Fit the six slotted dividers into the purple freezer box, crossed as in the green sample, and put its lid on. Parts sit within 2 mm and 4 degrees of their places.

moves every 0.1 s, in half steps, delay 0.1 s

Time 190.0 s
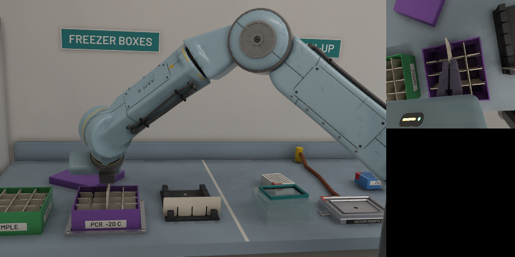C513 R455586474490574567599500515001e527502424

R500532500
R500534500
R498528499
R498522499
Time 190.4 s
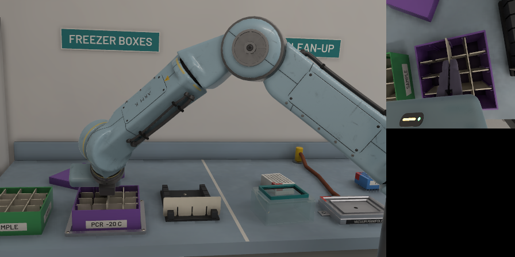C513 R455593474490574567599500515001e525506424

R500516500
R500510500
R500504500
hold
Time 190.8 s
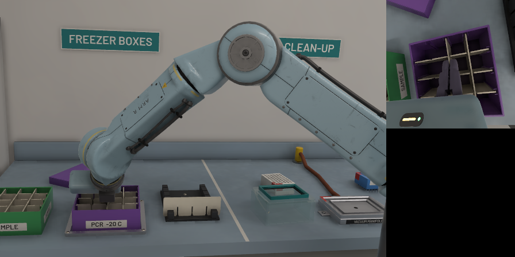C513 R454596474490574567599500515001e524507424

hold
R500500500501500498510
R500500500501500498508
hold
hold
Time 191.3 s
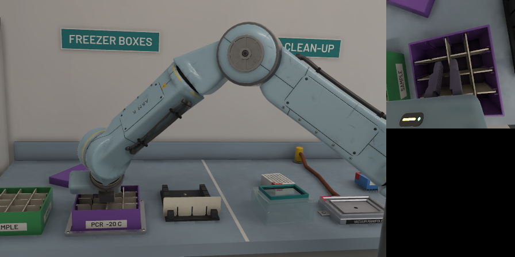C513 R454596474490574567599499515014e523508424

R502498501
R504490501
R506474502
R509450501497494500500
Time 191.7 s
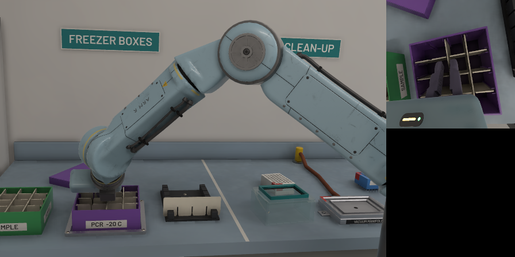C513 R455594474490574567599499515014e524507424

R514444500496486499500
R524462500494474498500
R530486499494466498500
R533496502492464497500e554464531
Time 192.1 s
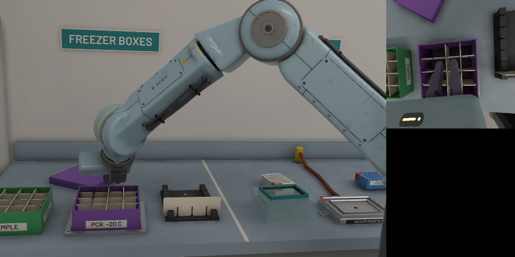C513 R460585474480576561595500532014e535496426

R533498502492462497500
R533500502495464497500
R533500499495464497500
R532498501495464497500
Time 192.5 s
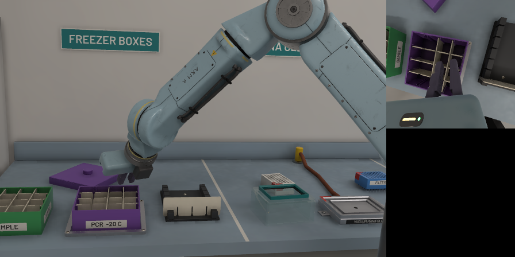C513 R466584474467579552584499554014e543491431

R535500503497464498500
R534502500497462498500
R533500499497462498500
R533500502498464499500
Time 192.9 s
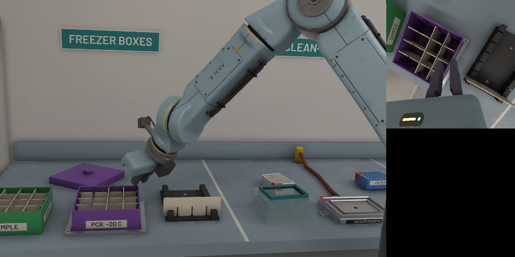C513 R473584474455581539565500576014e553487436

R533502502500464500500
R534502500502464501500
R534504500500464503500
R533504499500462503500
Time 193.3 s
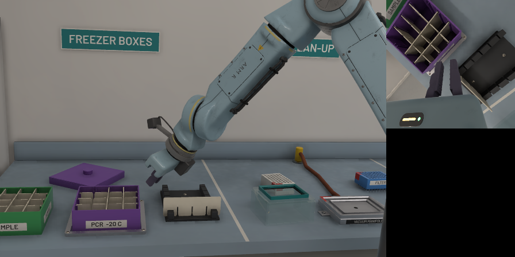C513 R480584474446580526542500591014e562485440

R533504502501464506500
R534504500501464506500
R536506498501464506500e536504526
R534506497501464506500e535506527
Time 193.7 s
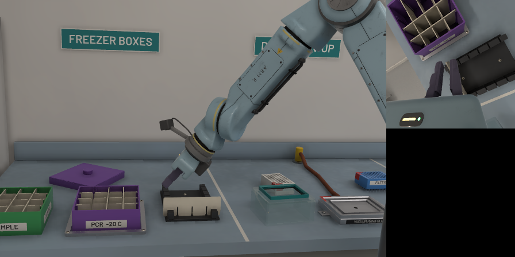C513 R488584474438578510516500599014e570484445

R534508500500464507500
R533512499497464508500
R527522497498472506500
R515532496500484503500
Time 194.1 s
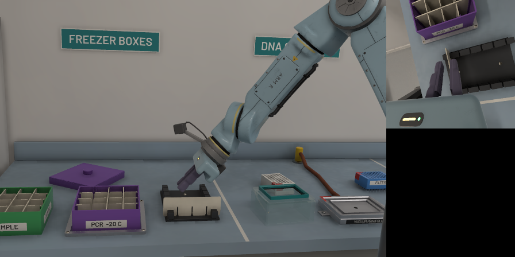C513 R495586474433574493489500599014e577486451

R503536495
R499532494
R502522497
R501512498
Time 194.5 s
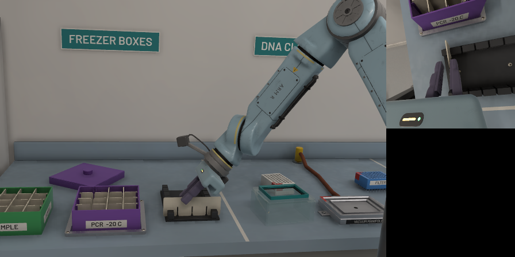C513 R496593473433573490485500599014e579491458

hold
hold
hold
R500498500500500500486
hold
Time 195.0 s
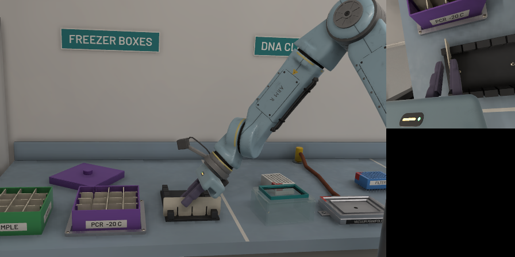C513 R496594473433573490485500599014e580493460

R500500500
hold
hold
hold
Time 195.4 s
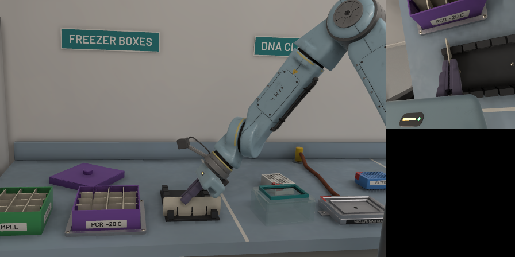C513 R496594473433573490485500599001e580492460

R500492500
R500472500
R497446500500502500500
R490422500500508500500
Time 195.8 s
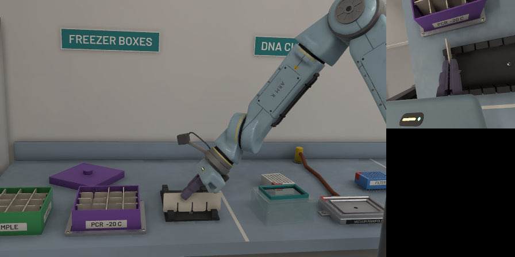C513 R496588473433573490486500599001e579488454

R480424500500516497500
R468454499500528497500
R457484501500536497500
R455496505500540497500
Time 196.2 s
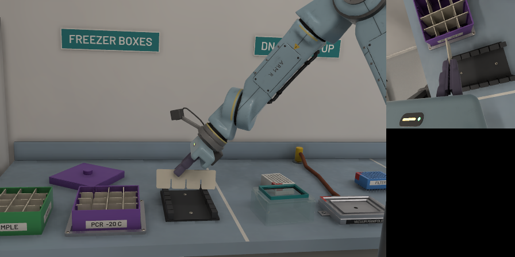C513 R491578473433574500501501600001e576481443

R453496501502540497500
R456498500502538497500
R456498500500538497500e470508493
R456498500498540499500e472514502
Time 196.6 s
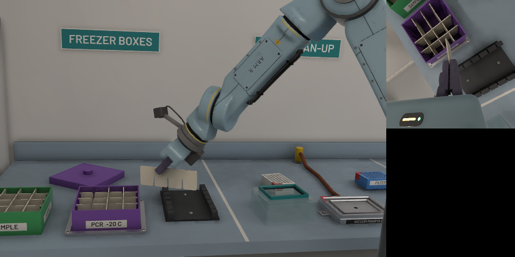C513 R480577473439576522533500594001e567481439

R456498500498540499500
R454494502502538501500
R456496500500538500500
R456498500500540500500
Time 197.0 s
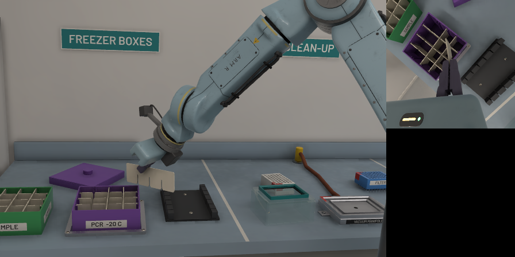C513 R472577473447577536556500583001e561484438

R456500500502540501500
R457500499502538501500
R458498500502538501500
R458500500503540502500
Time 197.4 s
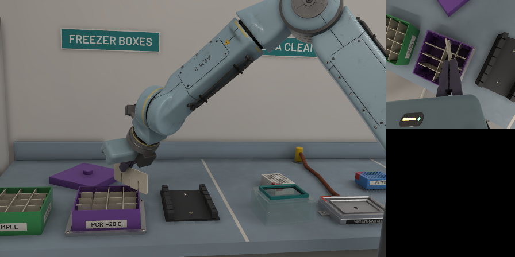C513 R461577473462577552580500560001e546489432

R457500499503538502500
R457500499503538502500
R458502500503538502500
R457504499505540503500
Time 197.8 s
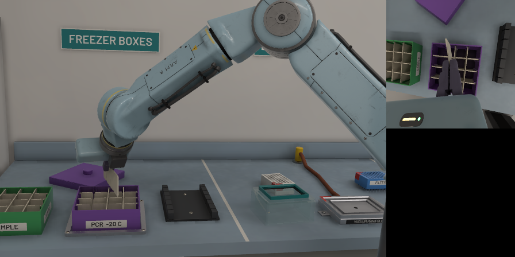C513 R452577473477575562594500534001e534497428

R462508498506536502500
R474520499504524501500
R486524500502512501500
R494514501
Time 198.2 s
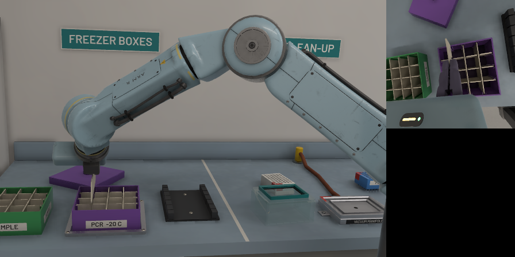C513 R446581473490573567599500515001e524507424

hold
hold
hold
R500506500498500499500
R502512501497500498500
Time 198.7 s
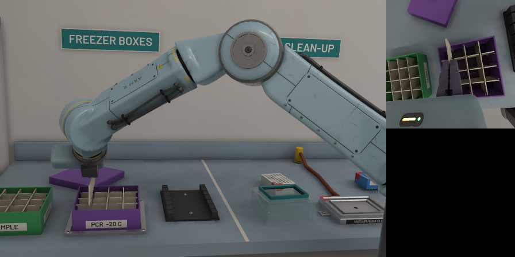C513 R446582473490573567599500515001e524507424

R502516501
R502518501
R500524500
R500528500
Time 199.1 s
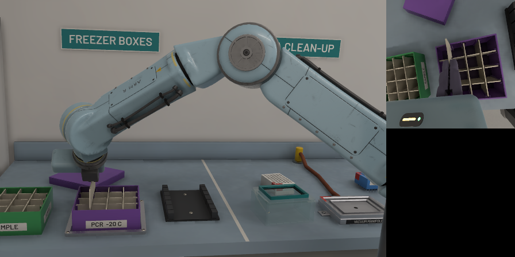C513 R446585473490574566599500515001e523508425

R500532500
R500534500
R500532500
R500526500
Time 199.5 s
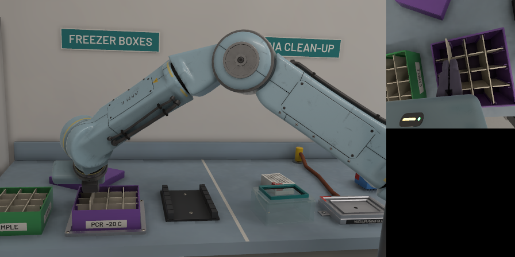C513 R446591473490574566599500515001e521512425

R500516500
R500512500
hold
hold
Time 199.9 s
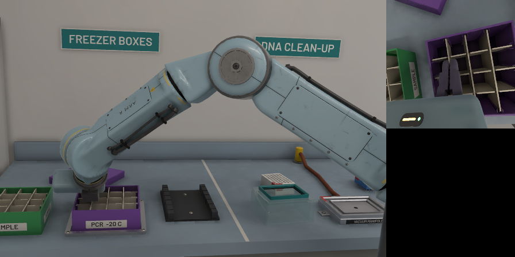C513 R446596473490574566599500515001e520514425

R500502500500498500510
R500502500500500500508
hold
R498500499500500500500
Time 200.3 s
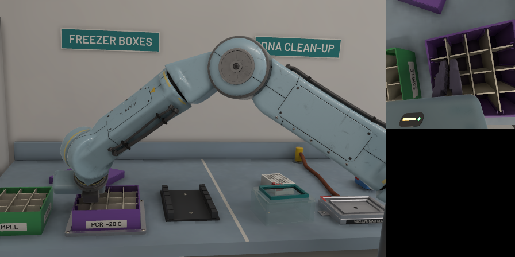C513 R446596473490574566599500515012e520514425

R500498500
R503492500
R504482501
R503458507500498500500
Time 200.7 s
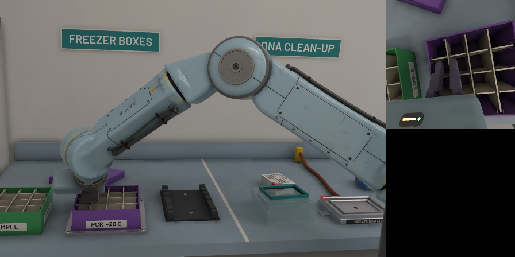C513 R446595473490574566599500515014e520513425

R499442519502496501526e522476514
R489456549506488502500e518492530
R479480581509480504500
R474496597511476505500
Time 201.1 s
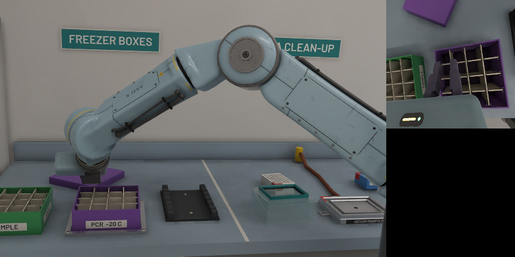C513 R445585480485572568598500521027e524511431

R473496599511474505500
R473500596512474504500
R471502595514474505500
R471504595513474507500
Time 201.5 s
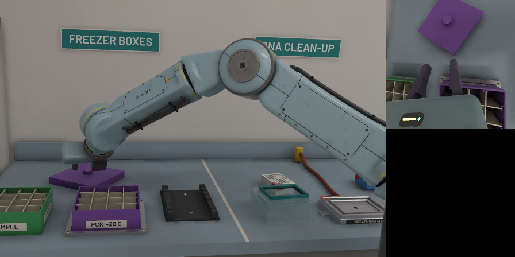C513 R441585499472567569593501537040e526516439

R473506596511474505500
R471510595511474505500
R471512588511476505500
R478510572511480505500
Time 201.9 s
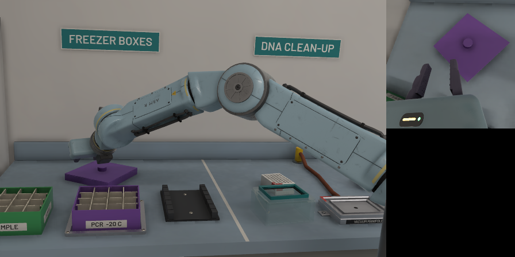C513 R434587522455559567583501555040e527533454

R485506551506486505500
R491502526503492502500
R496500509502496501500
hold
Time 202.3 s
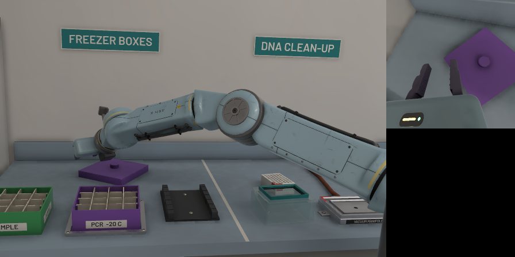C513 R432588532448555565578500562040e527541458

R500500500
R502502501
R508502506500498500500
R516502516498494499500
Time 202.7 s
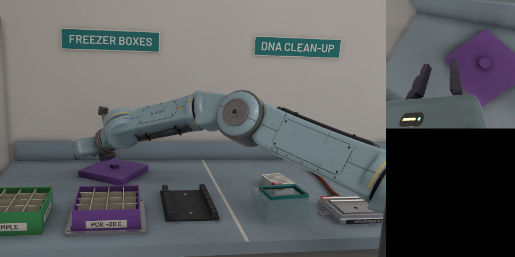C513 R432588532447555565578500563040e528541458

R529504531498486499500
R541508542498478496500
R550506551496476495500
R553506553496476495500
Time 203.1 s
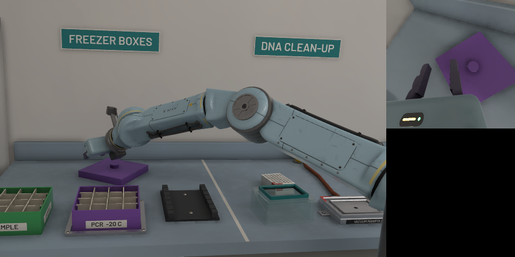C513 R438589538442556559572500570040e535540465

R543516543497478498500
R527530527498484499500
R511540513
R502534501
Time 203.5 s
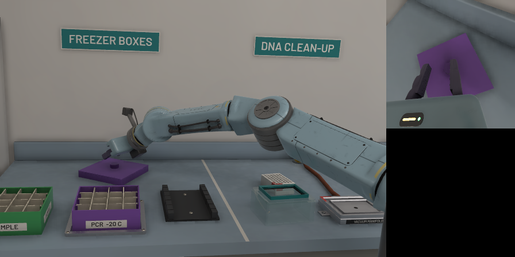C513 R447594547435559548560500580040e546549476

R496526495
R498520496
R498512499
R498504499
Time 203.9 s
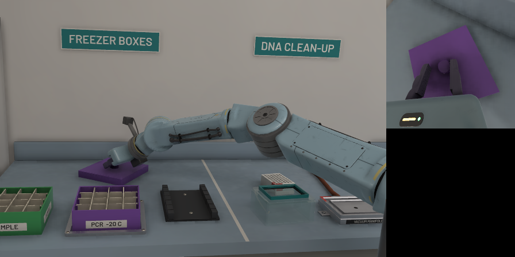C513 R447599546435559548560500580040e546551476

hold
R500500500500498500460
hold
R502500501500500500500
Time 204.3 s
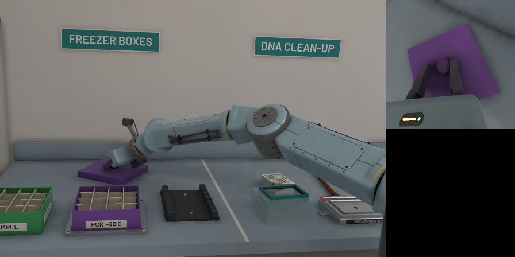C513 R447599546435559548559500581039e546551476

hold
hold
hold
hold
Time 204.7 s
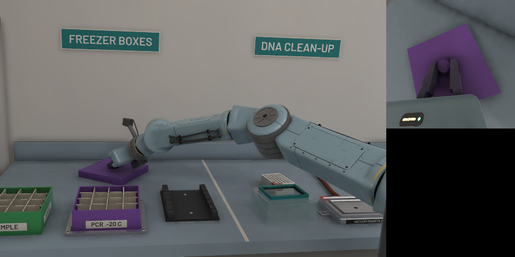C513 R447599546435559548559500581024e546551476

hold
R500478500
R500452497
R503424490500498500500
R508416479498494499500
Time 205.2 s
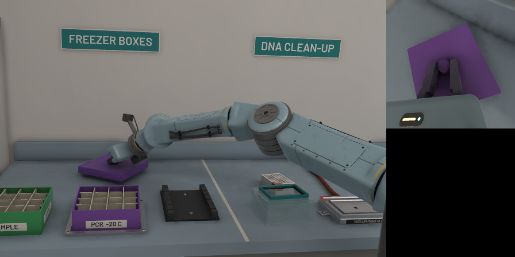C513 R447594546435559548559500581024e546549476

R517438453500486497500
R522472428498478496500
R529494412498474496500
R531500402498470496500
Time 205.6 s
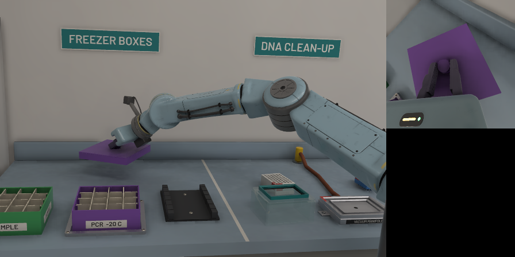C513 R450581537431560541551500586024e555534477

R533504393498466496500
R534506391498466499500
R533508393499468502500
R532510390499466504500
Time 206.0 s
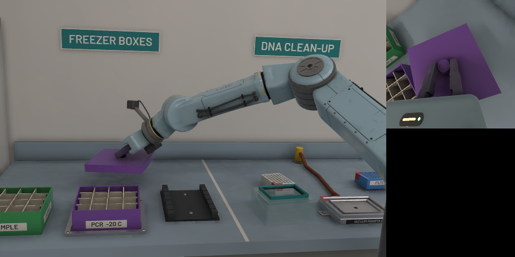C513 R456581515425561524530499595024e568522478

R528508402499470504500
R524508426499476502500
R512504452499484502500
R505504479
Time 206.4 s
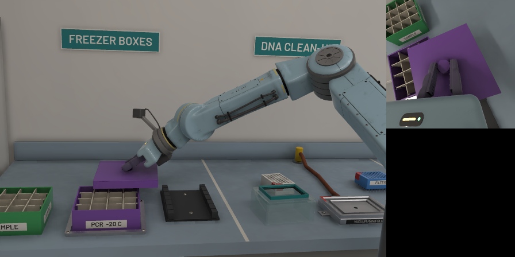C513 R462582494420559508509500600024e577518479

hold
hold
hold
hold
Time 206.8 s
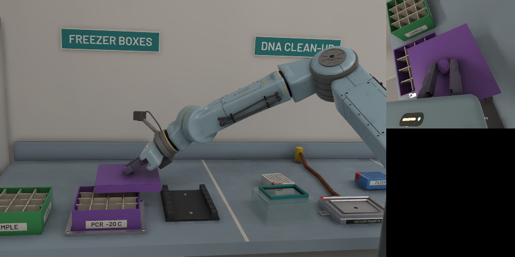C513 R462582492419559505506500600024e578519479

R495500489
R491500479
R486500465
R483500458
